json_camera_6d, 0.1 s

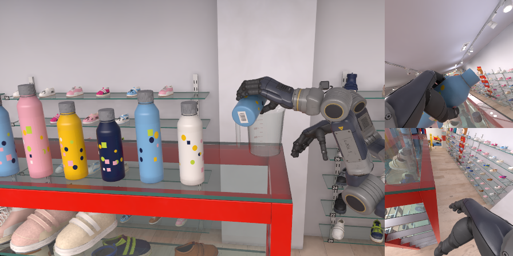R 417 98 1229, -22 96 -15, -72 -6 69, 96, tips 15 -12 123, 21 106 124, 4 106 125, -13 107 122, -28 104 102. L 163 -75 986, -62 38 68, 62 77 14, 49, tips 16 -12 124, 20 -76 125, 3 -76 125, -13 -76 122, -28 -79 109. Camera 1888, -4 -96 -28
{"right": {"position": [0.417, 0.098, 1.229], "rotation": [-0.655, -0.261, -0.709, -0.721, -0.062, 0.690], "gripper": 0.096, "thumb": [0.015, -0.012, 0.123], "index": [0.021, 0.106, 0.124], "middle": [0.004, 0.106, 0.125], "ring": [-0.013, 0.107, 0.122], "little": [-0.028, 0.104, 0.102]}, "left": {"position": [0.163, -0.075, 0.986], "rotation": [0.476, -0.509, 0.717, 0.621, 0.772, 0.136], "gripper": 0.049, "thumb": [0.016, -0.012, 0.124], "index": [0.020, -0.076, 0.125], "middle": [0.003, -0.076, 0.125], "ring": [-0.013, -0.076, 0.122], "little": [-0.028, -0.079, 0.109]}}

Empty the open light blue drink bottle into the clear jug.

{"right": {"position": [0.417, 0.098, 1.229], "rotation": [-0.655, -0.261, -0.709, -0.722, -0.063, 0.689], "gripper": 0.096, "thumb": [0.015, -0.012, 0.123], "index": [0.021, 0.106, 0.124], "middle": [0.004, 0.106, 0.125], "ring": [-0.013, 0.107, 0.122], "little": [-0.028, 0.104, 0.102]}, "left": {"position": [0.166, -0.082, 0.990], "rotation": [0.501, -0.373, 0.781, 0.557, 0.830, 0.039], "gripper": 0.033, "thumb": [0.014, -0.045, 0.117], "index": [0.020, -0.057, 0.121], "middle": [0.004, -0.068, 0.123], "ring": [-0.013, -0.072, 0.121], "little": [-0.027, -0.076, 0.109]}}
